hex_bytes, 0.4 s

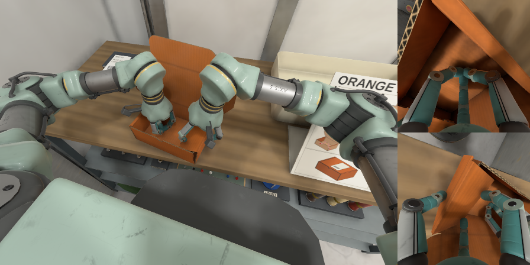R -6 458 315, -23 97 11, -88 -25 41, 73, tips 0 -44 147, 39 23 147, -39 23 147. L -128 509 368, 0 100 1, -70 -1 71, 0, tips 0 6 143, 6 -4 144, -6 -4 144. Base. Head 19 55. Camera 1363, 0 82 57, 100 0 0

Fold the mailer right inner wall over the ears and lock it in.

7DD805806800800800A1F8007EE8027C27D98028487DC7F5800800800800800800FFF800800800800800800800800800800800800800800
